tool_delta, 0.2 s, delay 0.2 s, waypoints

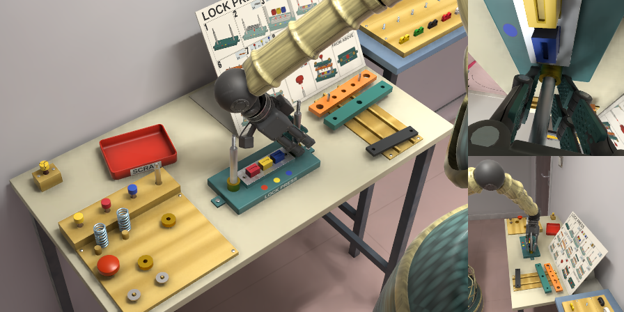R 142 1060 1101, 59 78 21, -35 0 94, 26. Base. Camera 1117, 0 71 70, 100 0 0

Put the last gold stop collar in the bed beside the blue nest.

R501500502500500500510 B500500500
